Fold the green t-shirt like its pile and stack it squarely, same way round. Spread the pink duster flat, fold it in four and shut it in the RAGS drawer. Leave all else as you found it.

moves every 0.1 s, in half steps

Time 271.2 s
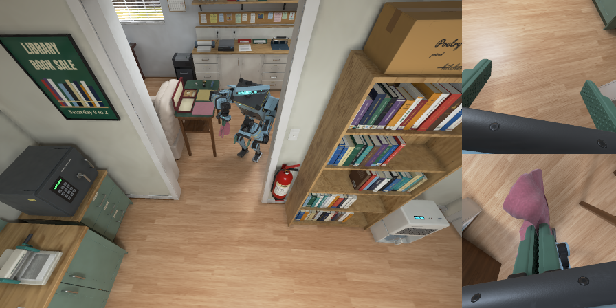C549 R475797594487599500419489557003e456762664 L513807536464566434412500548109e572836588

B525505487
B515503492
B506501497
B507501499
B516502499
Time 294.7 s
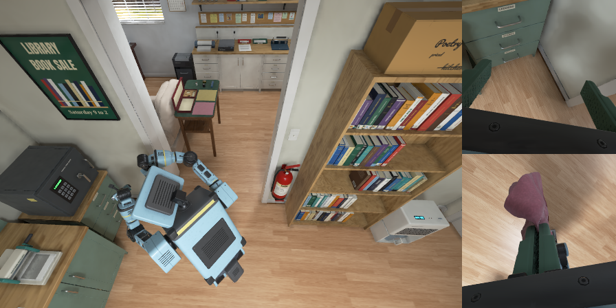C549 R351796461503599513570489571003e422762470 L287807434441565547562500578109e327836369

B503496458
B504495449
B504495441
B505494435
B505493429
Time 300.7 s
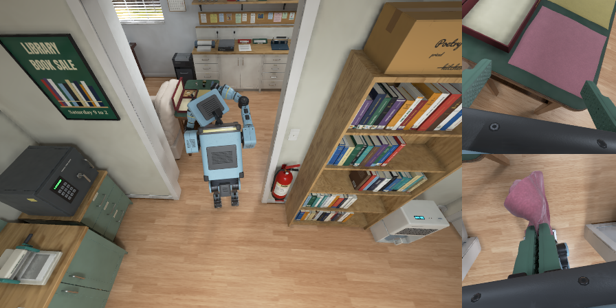C549 R466797674510599508599489508003e525762634 L399807694485566574598500520109e387836619

hold
hold
hold
hold
hold
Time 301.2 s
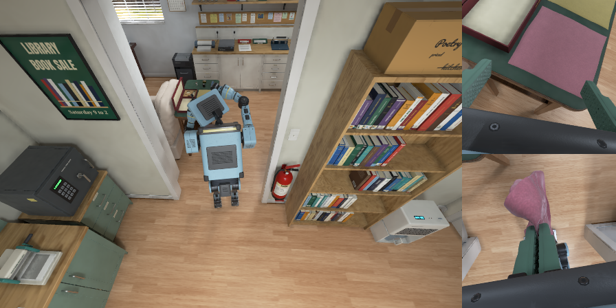C549 R466797674510599508599489508003e525762634 L399807694485565574598500520109e387836619

hold
hold
hold
hold
hold
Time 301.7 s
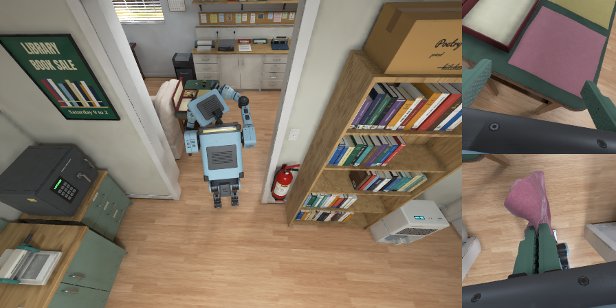C549 R466797674510599508599489508003e525762634 L399807694485565574598500520109e387836619

hold
hold
hold
hold
hold
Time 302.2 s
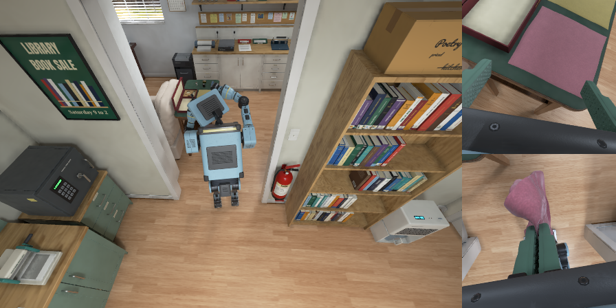C549 R466797674510599508599489508003e525762634 L399807694485565574598500520109e387836619

hold
L497496501
L491488500504496500500e506500501
L482478500509492500500e513502502
L474468498513488500500e518504504
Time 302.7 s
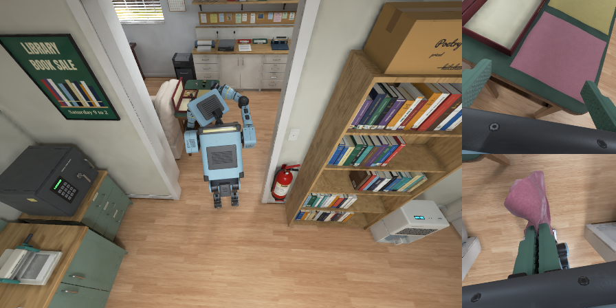C549 R466796674510599508599489508003e525762634 L397804694483563576597500523109e388836619

L460458496516484499500e524504505
L449454490518480500500e527502504
L437454482518474500500e531502504
L424458474519468498500e535504506
L415466465515464496500e539504506
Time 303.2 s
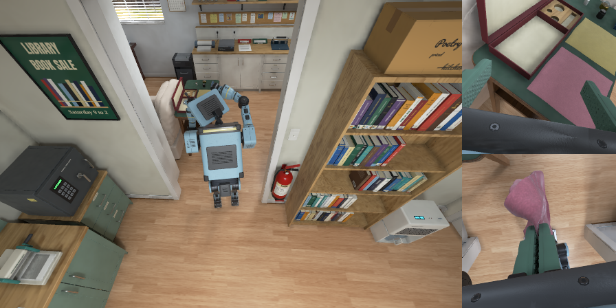C549 R466797674510599508599489508003e525762634 L382792690467551579590493542109e396837620

L409478453511462496500e542502505
L406490442506458496500e544502502
L407508432503456495500e542502501
L413526424497456492500e545504500
L420540418491456491500e545502500
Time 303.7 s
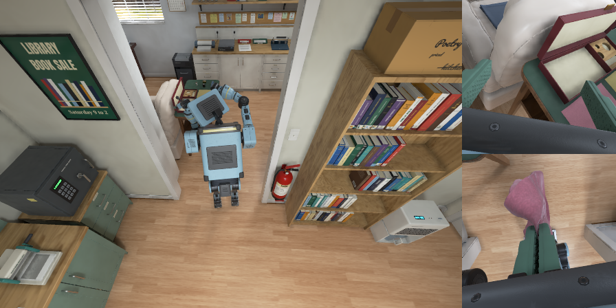C549 R466797674510599508599489508003e525762634 L357792673442550564568486572109e408838621

L430548416485460490500e541500498
L443552416483464489500e537500498
L458554419481466488500e535500497
L470550429480472490500e530500497
L481544439482478491500e526500497
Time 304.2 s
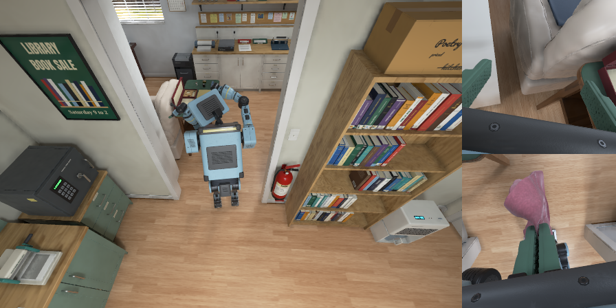C549 R466796674510599508599489508003e525762634 L343806652431564534540494591109e417838621

L488536452486484493500e519500498
L492524467491488496500e513500497
L495512482495494497500
hold
hold
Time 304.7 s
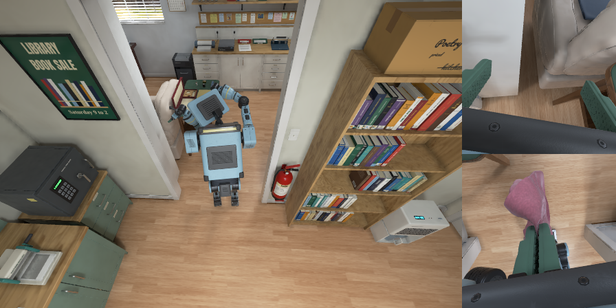C549 R466797674510599508599489508003e525762634 L341812644432569523532500595109e420838620

hold
B501500498
B506499490
B515498477
B525497463
B534495450
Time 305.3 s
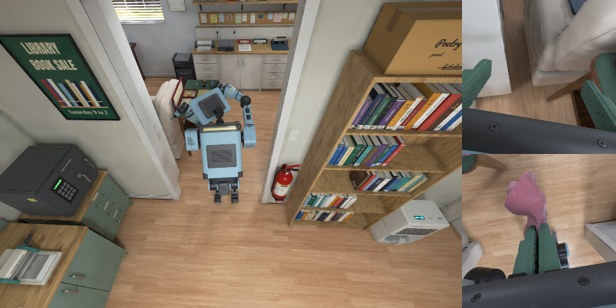C549 R475796679511599508599489502003e532762637 L349812658433569527538500593109e426838629

B540494440
L502500501500498500500 B545493432
B547492428
B547492428
B546493430
